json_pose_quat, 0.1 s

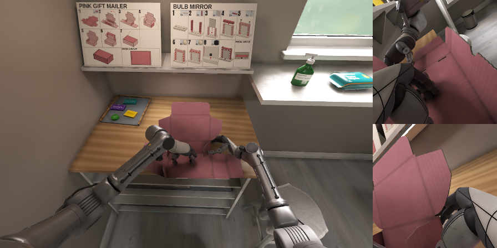R 662 -92 807, -3 93 -36, 100 3 0, 51, tips 13 17 134, 25 84 135, 6 84 135, -11 84 131. L 578 35 778, 1 0 -100, -16 99 0, 60, tips 12 -13 134, 25 -89 135, 6 -89 135, -11 -89 132. Base. Head 2 45. Camera 134 3 1492, 71 3 -70, 4 -100 0
{"right": {"position": [0.662, -0.092, 0.807], "rotation": [0.407, -0.572, -0.592, -0.395], "gripper": 0.051, "thumb": [0.013, 0.017, 0.134], "index": [0.025, 0.084, 0.135], "middle": [0.006, 0.084, 0.135], "ring": [-0.011, 0.084, 0.131]}, "left": {"position": [0.578, 0.035, 0.778], "rotation": [0.003, -0.081, 0.997, -0.001], "gripper": 0.060, "thumb": [0.012, -0.013, 0.134], "index": [0.025, -0.089, 0.135], "middle": [0.006, -0.089, 0.135], "ring": [-0.011, -0.089, 0.132]}, "base": [0.000, 0.000, 0.000], "head": [0.040, 0.780]}

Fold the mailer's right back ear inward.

{"right": {"position": [0.660, -0.082, 0.806], "rotation": [0.407, -0.572, -0.592, -0.396], "gripper": 0.037, "thumb": [0.014, 0.021, 0.134], "index": [0.025, 0.082, 0.135], "middle": [0.006, 0.073, 0.135], "ring": [-0.011, 0.074, 0.131]}, "left": {"position": [0.577, 0.036, 0.769], "rotation": [-0.001, -0.081, 0.997, 0.002], "gripper": 0.058, "thumb": [0.013, -0.016, 0.134], "index": [0.024, -0.092, 0.135], "middle": [0.007, -0.090, 0.137]}}
